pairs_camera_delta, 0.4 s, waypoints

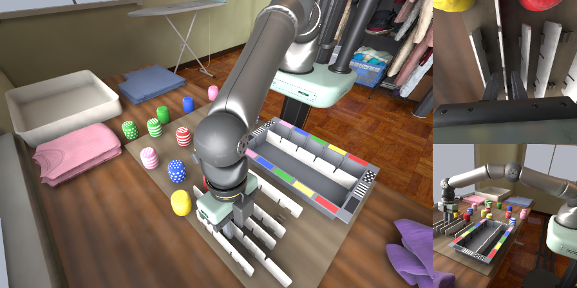R 36 173 407, 13 80 58, 73 -48 49, 22. Camera 450, -1 -73 -69

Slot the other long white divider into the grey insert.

position x=+0 y=+0 z=+0 grip=-22
